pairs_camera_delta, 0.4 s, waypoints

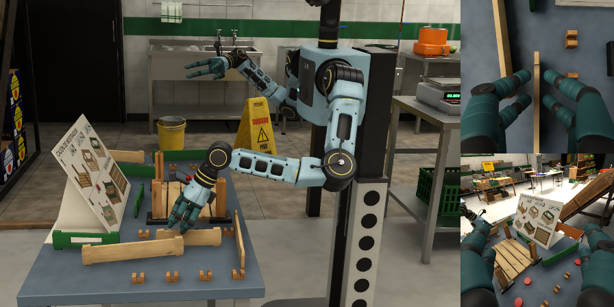R -108 -307 1915, -61 38 -70, -78 -14 61, 112, tips 19 -66 131, 19 66 131, -19 66 131, -19 -66 131. L -141 188 1360, -51 83 21, -11 -31 95, 14, tips 19 15 131, 19 -15 131, -19 -15 131, -19 15 131. Base. Camera 665, 2 -95 -30

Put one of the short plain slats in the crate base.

R: position x=+0 y=+0 z=+0 rotation rx=+0.0 ry=+0.0 rz=+0.1 | L: position x=-1 y=+29 z=+9 rotation rx=+0.0 ry=+0.1 rz=+0.1 grip=-14 thumb thumb_x=+0 thumb_y=-18 thumb_z=-8 index index_x=+0 index_y=+25 index_z=-12 middle middle_x=+0 middle_y=+25 middle_z=-12 ring ring_x=+0 ring_y=-25 ring_z=-12
